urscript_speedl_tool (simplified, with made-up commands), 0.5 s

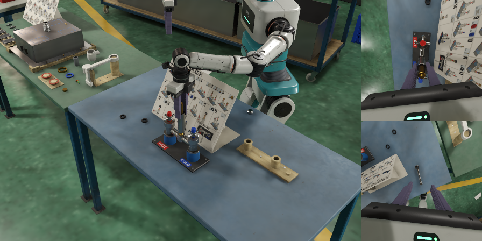R -65 824 1834, 0 100 0, -15 0 99, 62. L -1 963 1308, 0 100 -1, 59 0 81, 29. Base. Camera 1168, 0 61 79, 100 0 0

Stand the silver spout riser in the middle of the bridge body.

right: speedl(in_tool([0.000, 0.000, 0.000, 0.00, 0.00, 0.00]), a=5)
right: rq_move(132)
left: speedl(in_tool([-0.001, -0.002, 0.019, 0.00, 0.00, 0.20]), a=5)
left: rq_move(219)
set_base([0.000, 0.000, 0.000])
